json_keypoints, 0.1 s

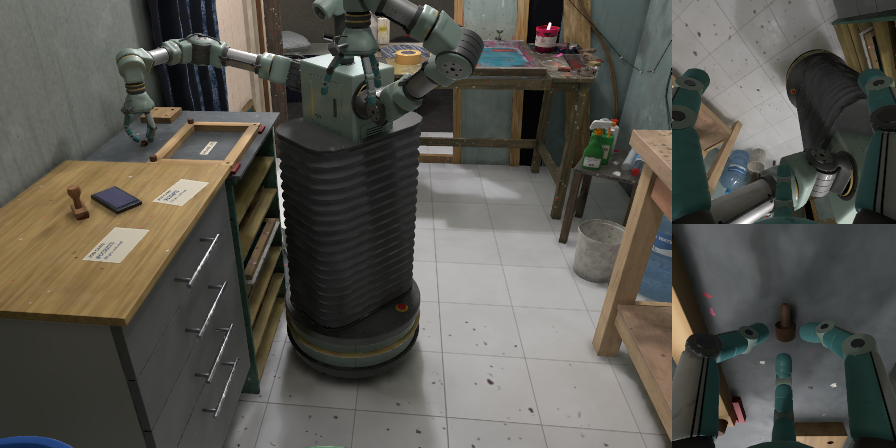R 566 -389 950, 1 2 -100, 24 -97 -1, 33, tips 0 -26 146, 22 13 147, -19 10 145. L 274 359 1210, 0 0 -100, 68 -74 0, 142, tips 0 82 147, 71 -41 147, -71 -41 147. Base. Camera 1113 1346 1599, -53 -68 -51, -78 62 -2
{"right": {"points": [564.3, -390.7, 1069.6, 559.7, -363.3, 950.0, 572.3, -414.3, 949.3], "thumb": [0.0, -25.6, 146.3], "index": [22.3, 13.4, 146.9], "middle": [-18.6, 10.4, 145.1]}, "left": {"points": [274.0, 358.5, 1330.2, 329.1, 299.1, 1210.2, 219.3, 418.3, 1210.2], "thumb": [0.0, 82.0, 146.6], "index": [71.1, -41.0, 146.5], "middle": [-71.1, -41.0, 146.5]}, "base": [0.0, 0.0, 0.000]}

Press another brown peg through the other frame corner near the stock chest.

{"right": {"points": [551.5, -402.0, 1094.0, 563.0, -360.9, 978.4, 568.5, -416.1, 972.8], "thumb": [0.0, -25.9, 146.3], "index": [22.7, 13.7, 146.9], "middle": [-21.5, 12.3, 146.1]}, "left": {"points": [273.4, 359.0, 1330.2, 328.7, 299.5, 1210.3, 218.9, 418.8, 1210.1]}, "base": [0.1, 0.0, 0.000]}
